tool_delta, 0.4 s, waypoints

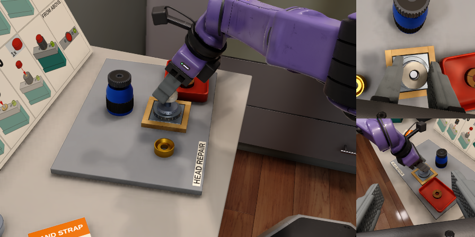R 171 260 850, -54 50 -68, -79 -2 62, 94. L 8 489 679, -44 88 19, 40 0 92, 35. Base. Camera 570, 4 64 77, 100 -6 0

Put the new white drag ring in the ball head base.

R500500500 L492500515500500500490 B500500500
